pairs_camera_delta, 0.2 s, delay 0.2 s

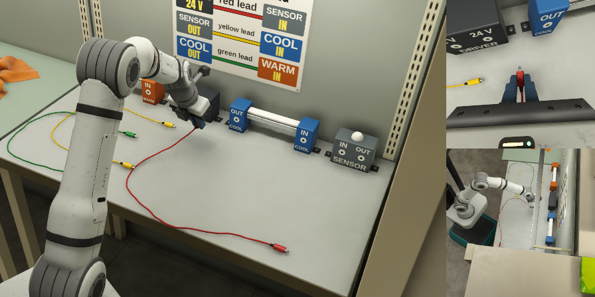R -70 -73 1474, 22 51 84, 82 36 -43, 12. Camera 917, 4 -79 -61

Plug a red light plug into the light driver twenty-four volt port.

position x=-26 y=-25 z=+52 rotation rx=+0.0 ry=-6.1 rz=-4.3 grip=-12
